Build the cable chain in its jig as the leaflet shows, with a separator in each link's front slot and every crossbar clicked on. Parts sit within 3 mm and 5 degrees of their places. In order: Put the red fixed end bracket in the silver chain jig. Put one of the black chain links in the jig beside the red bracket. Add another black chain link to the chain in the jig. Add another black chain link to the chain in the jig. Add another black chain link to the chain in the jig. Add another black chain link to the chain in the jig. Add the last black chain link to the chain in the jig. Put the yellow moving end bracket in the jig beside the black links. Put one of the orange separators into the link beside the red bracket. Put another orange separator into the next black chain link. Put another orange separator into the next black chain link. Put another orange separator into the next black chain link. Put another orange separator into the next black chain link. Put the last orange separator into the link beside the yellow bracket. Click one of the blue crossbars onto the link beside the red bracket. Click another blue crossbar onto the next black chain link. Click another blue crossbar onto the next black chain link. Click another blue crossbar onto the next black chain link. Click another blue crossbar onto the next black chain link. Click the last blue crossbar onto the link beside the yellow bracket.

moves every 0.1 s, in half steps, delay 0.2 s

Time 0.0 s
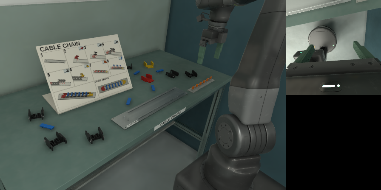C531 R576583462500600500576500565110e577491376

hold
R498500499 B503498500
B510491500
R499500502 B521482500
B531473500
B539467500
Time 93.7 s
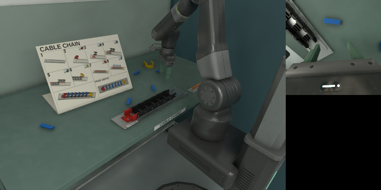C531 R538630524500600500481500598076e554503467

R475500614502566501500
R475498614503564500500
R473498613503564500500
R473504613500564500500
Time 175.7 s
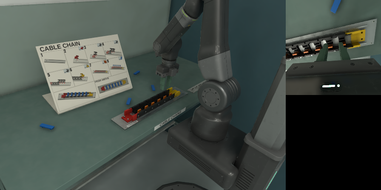C531 R531634486500600500586499551033e553496445

R386512467499558502500
R394518468500556503500
R410520474500548503500
R429518479499540502500
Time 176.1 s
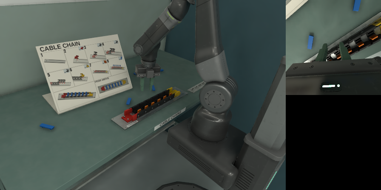C531 R509636480501600500599499516033e540500443

R452514486499528502500
R474508491499518502500
R488502495
hold
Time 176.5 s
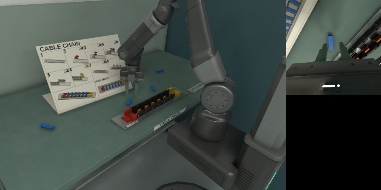C531 R495640476501600500600499490033e532503442

hold
R503500500
hold
hold
R503504500500502500500
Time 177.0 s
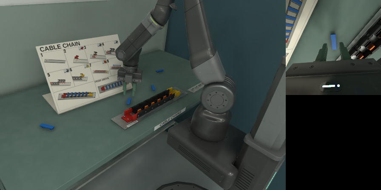C531 R494640476500600500599500488033e532503442

R503512500
R503520500
R503526500
R503530500
R501530498
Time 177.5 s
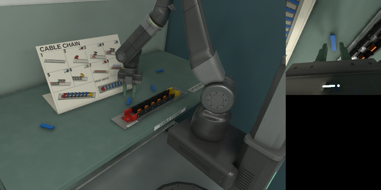C531 R495643476500600500599500487033e529505444

R501524498
R501516498
R503506500
hold
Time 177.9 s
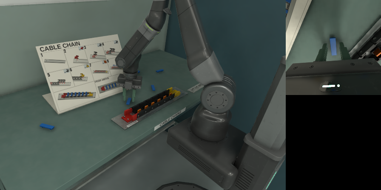C531 R495649476500600500599500487033e524508445

hold
R501500498502502501467
hold
R503498500500500500500
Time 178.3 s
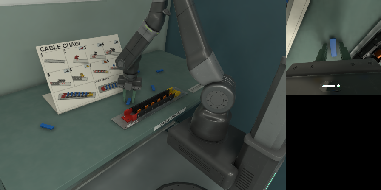C531 R495650476500600500599500487033e524509445

R502498501
hold
hold
hold
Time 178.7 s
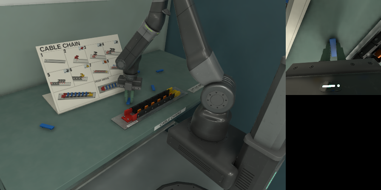C531 R495650476500600500599500487015e524509445

hold
R503490500
R501478498
R504460495500496500500
R506446490500492500500
R512444476497478500500
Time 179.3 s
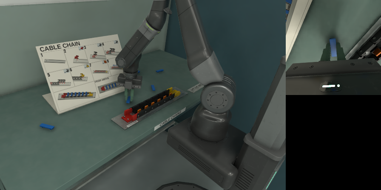C531 R495645475500600500599500488015e528506444

R518450460497460500500
R526464441496438499500
R533476426496424499500
R533492426496420499500
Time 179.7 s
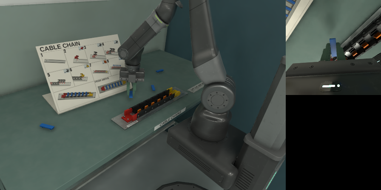C531 R498635467500600498599500517015e538499436

R530504436496426499500
R521514453497442497500
R517520467497458497500
R510522482498476499500
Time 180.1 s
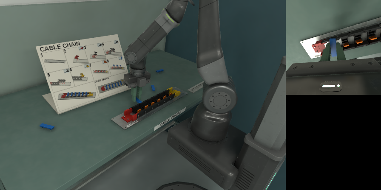C531 R505636453503600497574500567015e542497430

R504520493
R501514498500498500500
R502508501
R502504501
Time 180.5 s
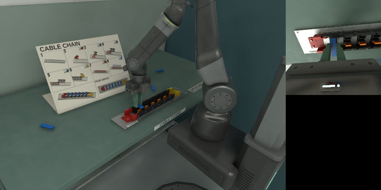C531 R505640451504600497569500572015e538499430

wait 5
R502500501
hold
hold
hold
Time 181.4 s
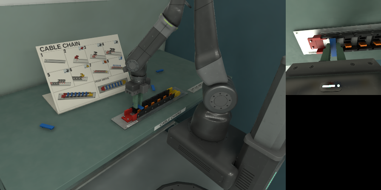C531 R505640452504600497569500572015e538499430

R503504500
R503508500
R503508500
R502506501
R499504502
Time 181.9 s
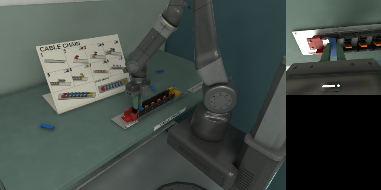C531 R505642451504600497569500572015e536500430

R499502502502500504500
R500504500505500507500
R503506500505500507500
R503508500505500504500
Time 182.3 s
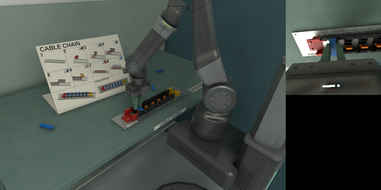C531 R505643452501600498569500572015e536500430

R503512500
R503514500
R502516501
hold
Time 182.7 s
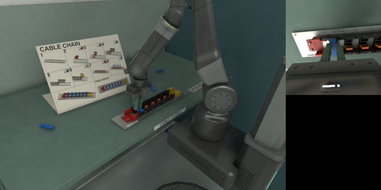C531 R505643452500600500569500572015e535500430

hold
R501510498
R501504498500500500517
R501502498
hold
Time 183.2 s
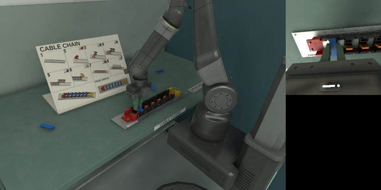C531 R505643452500600500569500572015e536500430

hold
hold
hold
hold
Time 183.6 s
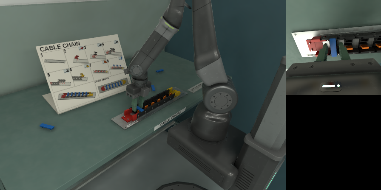C531 R505643451500600500569500572032e535500430

hold
R502490501
R502478501
R502464504500502500500
R505456509500504500500
R512458529500508500500
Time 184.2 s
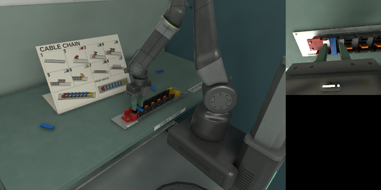C531 R505640452500600500569500572032e540498429

R520468551500516500500
R527482577498524499500
R533492595500528500500
R537500609501532498500
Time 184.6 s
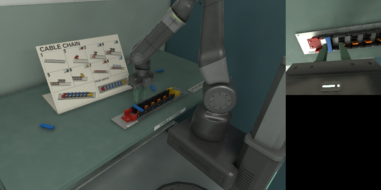C531 R508632459499600500575500566032e548495432

R540502614501534498500
R541506616501536498500
R541510616501536498500
R540520611501536498500
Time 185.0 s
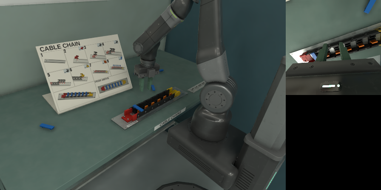C531 R515632483500600499589501546032e548497444

R538526605503534500500
R532526587503530500500
R524524567503526500500
R517518545501518498500
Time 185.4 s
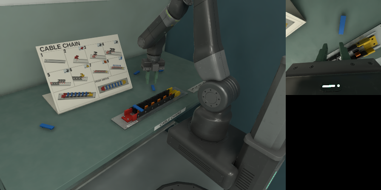C531 R523636506500600499598500522032e546503459

R511510527500510500500
R505504512
hold
hold
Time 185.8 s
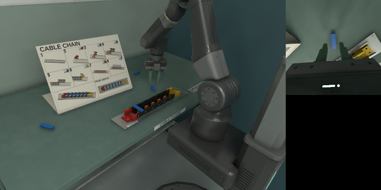C531 R526640515500600499599500511032e545505465

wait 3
R500498497
hold
R500498497
hold
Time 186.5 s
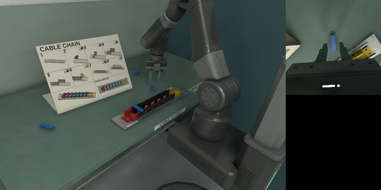C531 R526640515500600500599500511032e545505465

hold
R501504498
R503512497
R501520496
R500526497
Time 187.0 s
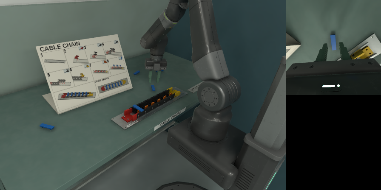C531 R526641515500600500599500511032e544506466

R501530498
R501530498
R501524498
R501516498
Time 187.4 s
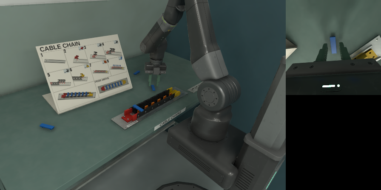C531 R526647514500600500599500511032e541509470

hold
hold
R501498498500498500468
hold
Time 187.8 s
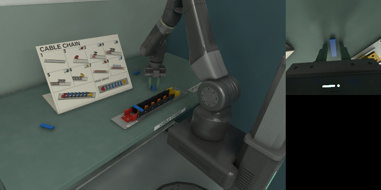C531 R526649514500600500599500511032e540510471

hold
hold
hold
hold
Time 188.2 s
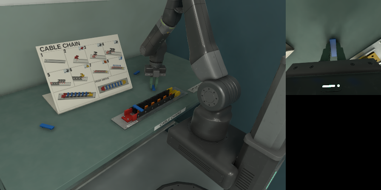C531 R526649514500600499599500512015e540510471

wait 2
R501490498
R500478497
R500460494
R497448487500498500500
R493444471500490500500
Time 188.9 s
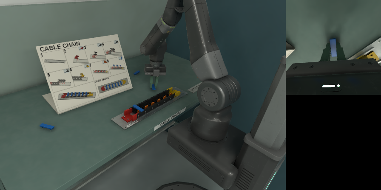C531 R526645514500600500599500512015e542508468

R488446448500482500500
R483458423498474499500
R477474405496468499500
R475488393496464499500
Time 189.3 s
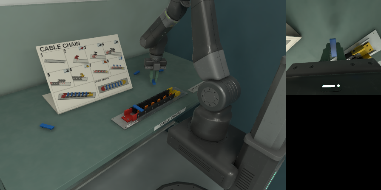C531 R524635506500600500598500521015e547501455

R473494386496462499500
R473498386496460499500
R475500390496460499500
R477504403497464500500
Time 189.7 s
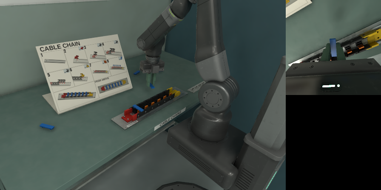C531 R519633484502600498589499546015e548497442

R480510418497468500500
R485518437497474500500
R490524455497480500500
R495526475
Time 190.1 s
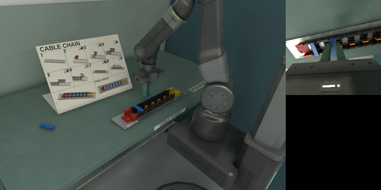C531 R514634464503600497574499567015e547496434

R498522490498496499500
R501516498
R502510501
hold
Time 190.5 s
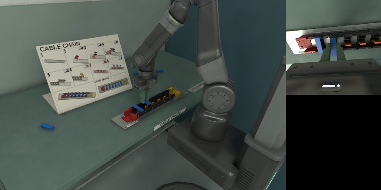C531 R513639459504600496569500572015e541498434

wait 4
R502500501
hold
hold
hold
R503504500
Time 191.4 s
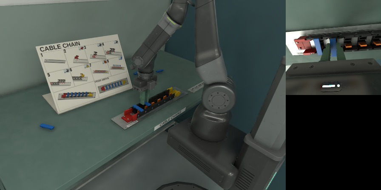C531 R513640460504600496569500572015e541498435

R503508500
R502508501
R502506501
R499504502502500501500
R499502502503500505500
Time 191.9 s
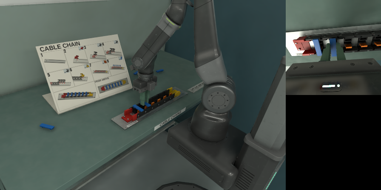C531 R513642460504600496569500572015e539499436

R500504500505500507500
R501506498505500507500
R501508498
R503512500502500501500
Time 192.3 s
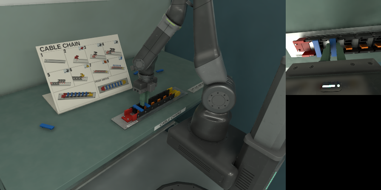C531 R513643460501600499569500572015e539499435

R503516500
R502516501
R502518501
hold
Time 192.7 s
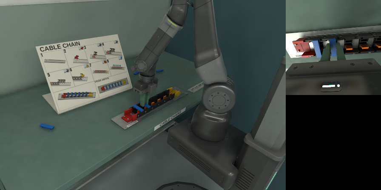C531 R513643460500600500569500572015e538499435

hold
R500510500
R500504500500500500517
R501502498
hold
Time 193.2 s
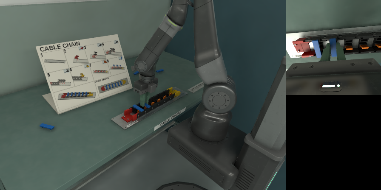C531 R513643460500600500569500572015e539499435

hold
hold
hold
R500490500
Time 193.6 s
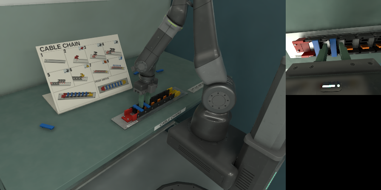C531 R513643460500600500569500572032e538499435

R502478501
R505464504
R507454511
R515456528497504497500
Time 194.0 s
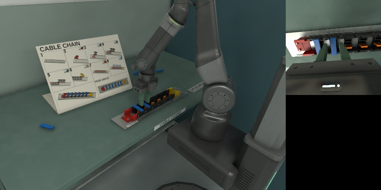C531 R513639460500600500569500572032e544497433

R526466550494508498500
R533482579493510496500
R539492600491510495500
R536498616488512495500
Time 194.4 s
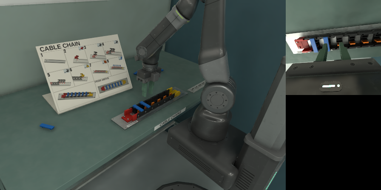C531 R518632471501600496572502569032e551495437

R528500622488514495500
R517502626490514497500
R503500628490514497500
R484500625490514497500
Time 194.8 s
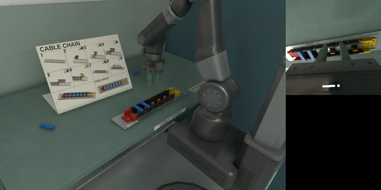C531 R523631496503599487579506561032e548500454

R467500621488514495500
R451502615490514497500
R434502609490514497500
R421504598488514498500
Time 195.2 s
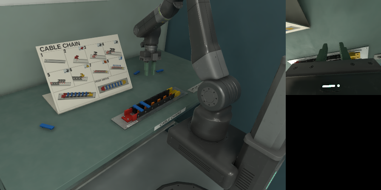C531 R516631522503597478585509552032e541511473

R411508587488514498500
R406518575490514499500
R405524564492514501500
R415524549492512501500
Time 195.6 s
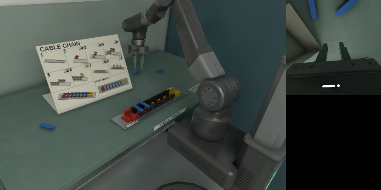C531 R498633542503595469590511542032e530529488

R431520536493510502500
R454516521496506502500
R473508511499504502500
R487502503
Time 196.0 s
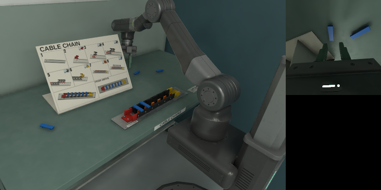C531 R483638550500593464593513535032e522545496

R497500500
hold
hold
R501504498
R501510498500502500500
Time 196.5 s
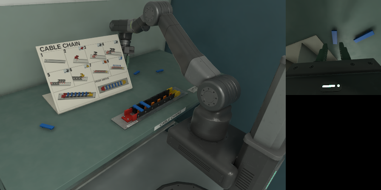C531 R481638551500593464593514534032e521546496

R501520498
R500526500
R500530500
R501530498
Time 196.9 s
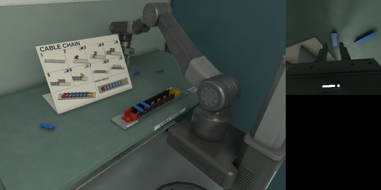C531 R481643551499593463593514533032e520548497

R503524497
R501514498
hold
R501500498
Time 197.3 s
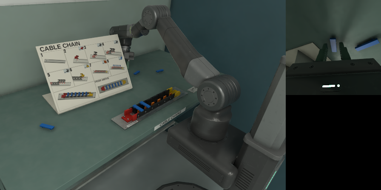C531 R481648551499593463593514533032e520551498

R501500498500500500468
hold
R501498498
hold
hold
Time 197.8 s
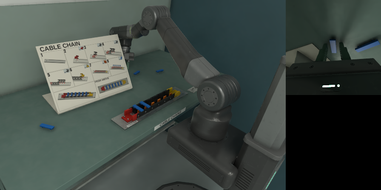C531 R481648551499593463593514533032e519551499

hold
hold
hold
hold
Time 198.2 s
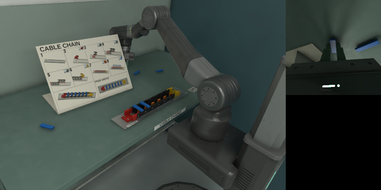C531 R481648551499593463593514533015e520551499

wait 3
R500490497
R501478496
R504460495
R511446493500498500500
R527440481500496500500
R545444468500492500500
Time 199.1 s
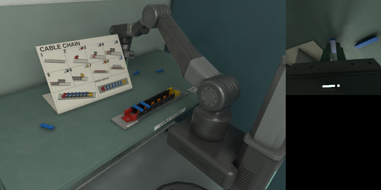C531 R482642551499593463593514533015e521546497

R565458450498490499500
R579472433498488499500
R585484420498484499500
R584492412498482496500
